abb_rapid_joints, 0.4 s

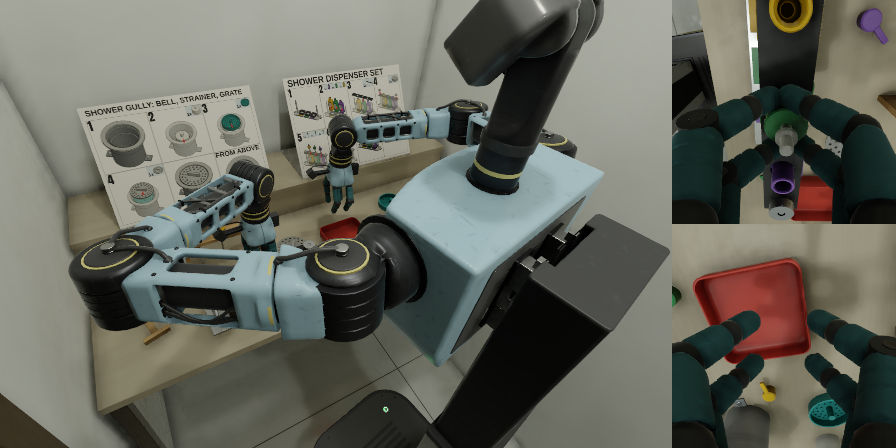R joints 78 34 -90 91 80 -84 78, 494 -123 131, 0 0 -100, 94 -33 0, 31, tips 18 -24 131, 19 24 131, -19 24 131, -19 -24 131. L joints 81 51 -93 116 81 -83 -124, 416 171 148, 0 0 -100, 99 -15 0, 0, tips 21 4 128, 19 -9 130, -19 -2 128, -19 10 130. Torso joints 802. Base. Camera -116 428 778, 55 -50 -66, -63 -77 6
T_ROB_R: MoveAbsJ [78.1,33.7,-89.9,91.4,79.9,-83.8,77.7], vmax, fine, tool0;
T_ROB_R: g_MoveTo 31.0;
T_ROB_R: Set_thumb [18.3,-23.6,131.2];
T_ROB_R: Set_index [18.6,23.6,131.2];
T_ROB_R: Set_middle [-18.6,23.9,130.8];
T_ROB_R: Set_ring [-18.6,-23.6,131.1];
T_ROB_L: MoveAbsJ [81.0,51.5,-93.1,115.8,80.6,-83.2,-123.8], vmax, fine, tool0;
T_ROB_L: g_MoveTo 0.0;
T_ROB_L: Set_thumb [20.7,3.5,127.9];
T_ROB_L: Set_index [18.6,-9.3,129.9];
T_ROB_L: Set_middle [-18.6,-1.9,127.8];
T_ROB_L: Set_ring [-18.6,9.7,130.0];
Set_torso [802.4];
Set_base [0.0,0.0,0.0];

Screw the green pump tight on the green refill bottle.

T_ROB_R: g_MoveTo 31.3;
T_ROB_R: Set_thumb [18.3,-23.8,131.2];
T_ROB_R: Set_index [18.6,23.7,131.1];
T_ROB_R: Set_middle [-18.6,23.4,131.1];
T_ROB_R: Set_ring [-18.6,-24.0,131.2];
T_ROB_L: MoveAbsJ [81.1,51.6,-92.8,115.9,80.8,-83.6,-122.3], vmax, fine, tool0;
T_ROB_L: Set_thumb [19.7,6.8,128.9];
T_ROB_L: Set_index [18.6,-5.0,127.8];
T_ROB_L: Set_middle [-18.6,-3.9,127.8];
T_ROB_L: Set_ring [-18.6,4.7,128.0];
Set_base [-0.2,0.0,0.0];
